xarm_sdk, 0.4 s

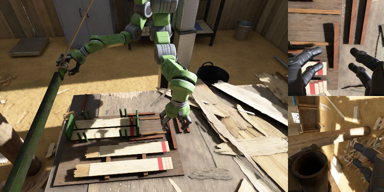R 611 -14 818, 87 4 -50, -50 -2 -87, 72, tips 18 -44 147, 18 44 146, -18 44 146, -18 -45 147. L 149 585 815, -2 -6 -100, -98 21 1, 56, tips 18 36 147, 18 -36 146, -18 -36 146, -18 36 147. Base. Camera 413 994 1438, -21 -69 -69, -95 30 0
right.set_servo_cartesian([611.2, -14.3, 818.1, -119.7, 0.2, -87.6])
right.set_gripper_position(488)
right.move_thumb(18.4, -44.2, 146.5)
right.move_index(18.4, 44.2, 146.5)
right.move_middle(-18.4, 44.2, 146.5)
right.move_ring(-18.4, -45.0, 147.0)
left.set_servo_cartesian([149.0, 584.6, 814.8, 179.7, -3.7, -102.3])
left.set_gripper_position(376)
left.move_thumb(18.4, 35.9, 146.5)
left.move_index(18.4, -35.8, 146.4)
left.move_middle(-18.4, -35.7, 146.3)
left.move_ring(-18.4, 35.8, 146.6)
base.move(0.0, 0.0, 0.0)

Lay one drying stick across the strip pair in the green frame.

right.set_servo_cartesian([610.8, -14.9, 812.5, -119.8, 0.0, -87.7])
right.set_gripper_position(490)
right.move_thumb(18.4, -44.2, 147.5)
right.move_index(18.4, 44.5, 146.5)
right.move_middle(-18.4, 44.5, 146.5)
right.move_ring(-18.4, -42.0, 146.9)
left.set_servo_cartesian([149.0, 584.7, 792.8, 179.6, -3.7, -102.3])
left.set_gripper_position(186)
left.move_thumb(18.4, 21.5, 146.6)
left.move_index(18.4, -21.8, 146.4)
left.move_middle(-18.4, -21.6, 146.4)
left.move_ring(-18.4, 21.8, 146.6)
base.move(-0.1, -0.1, 0.0)
